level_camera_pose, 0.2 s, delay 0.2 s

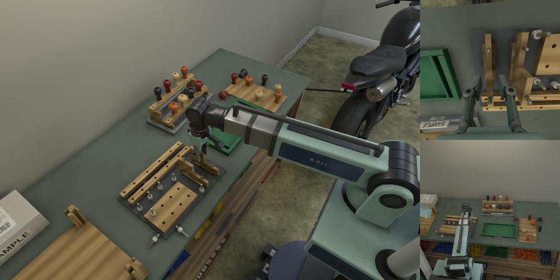R -41 787 645, 0 100 0, -60 0 -80, 34. Base. Camera 1732, -1 74 68, 100 1 0
R490697411500600500440500420034 B500500500

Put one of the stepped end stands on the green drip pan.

R490697411500600500440500420000
